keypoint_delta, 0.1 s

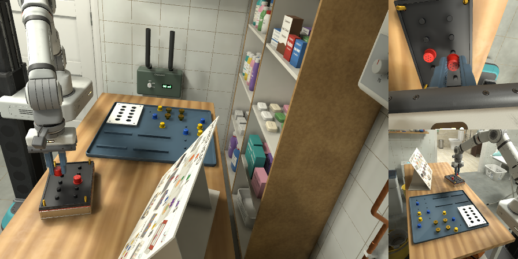R -325 523 623, 0 100 0, -97 0 -24, 19. Base. Camera 614, 5 50 86, 99 -10 0

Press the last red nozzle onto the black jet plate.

R501516500492500498510500503
